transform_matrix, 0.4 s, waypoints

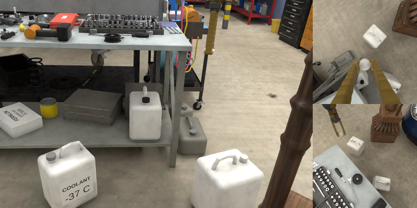R 684 755 867, 0 0 -100, -92 -38 0, 45. Camera -492 125 1230, 69 56 -46, 64 -76 5
matrix: 0.385 -0.923 -0.001 0.684 -0.923 -0.385 -0.004 0.755 0.004 0.002 -1.000 0.867; gripper: 0.045

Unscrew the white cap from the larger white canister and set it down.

matrix: -0.035 -0.999 -0.006 0.696 -0.999 0.035 -0.001 0.861 0.002 0.006 -1.000 0.912; gripper: 0.035
